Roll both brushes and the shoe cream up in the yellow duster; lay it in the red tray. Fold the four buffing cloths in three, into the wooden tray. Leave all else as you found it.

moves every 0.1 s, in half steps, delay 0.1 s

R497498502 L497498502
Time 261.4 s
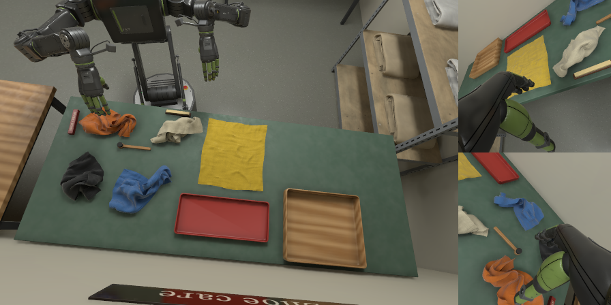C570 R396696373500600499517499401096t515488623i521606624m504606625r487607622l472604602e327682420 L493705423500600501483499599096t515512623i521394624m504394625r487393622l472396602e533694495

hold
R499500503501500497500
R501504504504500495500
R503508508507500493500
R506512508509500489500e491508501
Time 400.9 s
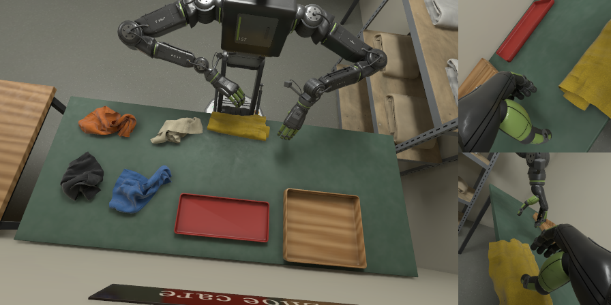C570 R530722395541588475573452451047t515516624i521578625m504578625r487578622l473580609e420677436 L587729363500600501551499586073t515497624i521409625m504409625r488408622l472407608e669676415

hold
R498498501 Lt500505500i500496500m500496500r500496500l500496498
R493496493502506503500 L499498503500498500500t500515499i500485499m500485500r500485500l501491496
R487494482505512507500 L497498502l500490495
R480492475506516508500 L494498502500498500500l500492496
R471492469507520510500 L492498503499496498500t500503499
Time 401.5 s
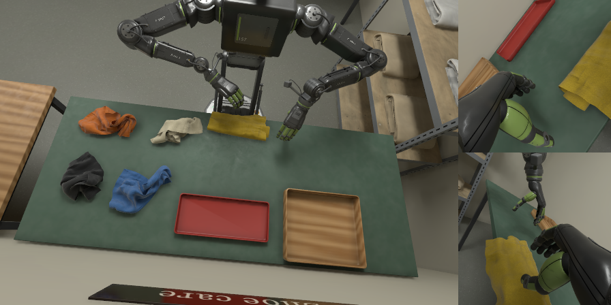C570 R528722393537589475571455446047t515516624i521578625m504578625r487578622l473580609e420674435 L586729363500600501550499586096t515511623i521395624m504395626r487395622l472398604e668676415

R463490467508524512500 L488498504499496498500
R457490466509526513500 L482498505500496500500
R452490470509528513500 L479498505500494500500
R449488475511528512500 L473498504500492500500
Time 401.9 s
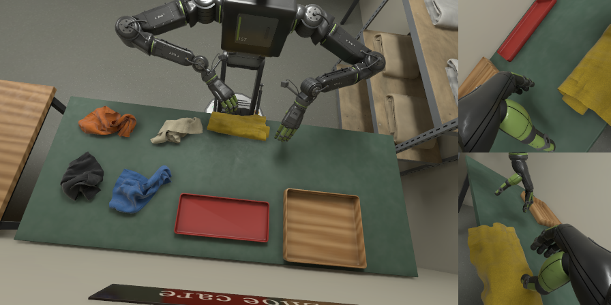C570 R519721385524594476563466431047t515516624i521578625m504578625r487578622l473580609e419669435 L583729363501600501547499588096t515512623i521394624m504394625r487394622l472396602e666677411

R443488481511526509500 L461498507500490500500
R437488483511528509500 L446500510500488500500
R432488486510528508500e489476530 L432500511500486500500
R426490488512528506500 L423502512500486500500
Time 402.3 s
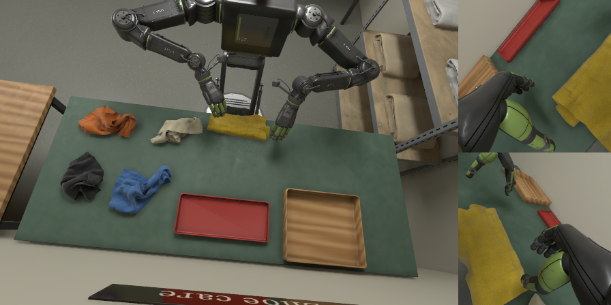C570 R505719380512597480549477416047t515516624i521578625m504578625r487578622l473580609e417665441 L573729364500600501540499592096t515512623i521394624m504394625r487394622l472396602e656682401

R425492491512528506500 L421504513500486500500e418524438
R428494494513528508500 L420506514500486500500e413524441
R432494496513526505500 L424504514500486500500
R436496496512524504500 L430508512500486500500
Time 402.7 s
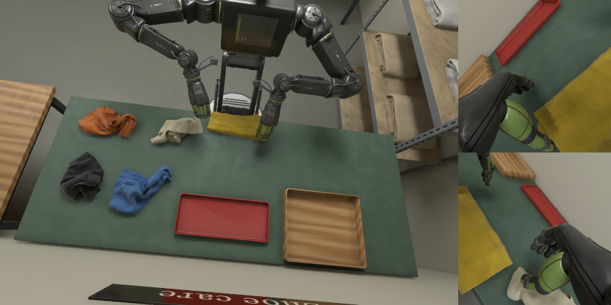C570 R489717378504599488530487406047t515516624i521578625m504578625r487578622l473580609e414663449 L555731367500600501529499596096t515512623i521394624m504394625r487394622l472396602e637688389

R443498498512522504500 L436514510500486500500
R450498501509520503500 L442516508498488501500
R458496500507516503500 L450516508498490501500
R464496501507514503500 L458514510500492500500
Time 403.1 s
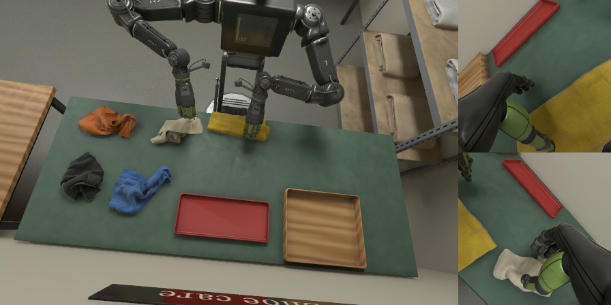C570 R475718378501600496515496401047t515516624i521578625m504578625r487578622l473580609e413663454 L541734368500600501519499598096t515512623i521394624m504394625r487394622l472396602e621693384

R472496502507512503500 L469510507500494500500
R480498502504508502500 L476508504500496500500e467502494
R491498501503504501500 L487504502
L497498502
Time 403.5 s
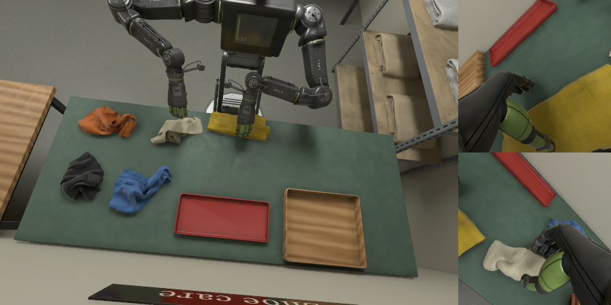C570 R469717378500600500507500400047t515516624i521578625m504578625r487578622l473580609e413663456 L534737369501600501515499599096t515512623i521394624m504394625r487394622l472396602e613694383

hold
hold
hold
hold
